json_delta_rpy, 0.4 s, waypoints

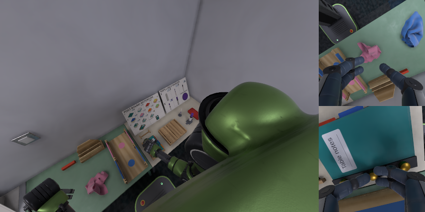R 411 -179 802, -1 1 -100, -97 23 1, 7, tips 0 -11 127, 12 12 130, -12 13 131. L 402 341 1085, 0 0 -100, 57 82 0, 32, tips 0 25 145, 12 -24 147, -12 -24 147. Base. Head -39 50. Camera 92 -48 1814, 50 -40 -77, -62 -78 0

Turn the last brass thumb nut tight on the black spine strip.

{"right": {"position": {"x": -0.4, "y": -1.4, "z": -0.9}, "rotation": {"roll": 0.0, "pitch": -0.3, "yaw": -42.2}, "grip": 0.00, "thumb": {"thumb_x": 0.0, "thumb_y": 3.4, "thumb_z": 0.6}, "index": {"index_x": 0.0, "index_y": -3.1, "index_z": -2.2}, "middle": {"middle_x": 0.0, "middle_y": -7.2, "middle_z": -3.3}}, "left": {"position": {"x": 0.2, "y": 0.1, "z": -0.1}, "thumb": {"thumb_x": 0.0, "thumb_y": 0.1, "thumb_z": 0.0}, "index": {"index_x": 0.0, "index_y": 0.1, "index_z": 0.1}, "middle": {"middle_x": 0.0, "middle_y": 0.1, "middle_z": 0.1}}, "base": {"forward": 0.1, "left": 0.1, "turn_left": 0.0}}
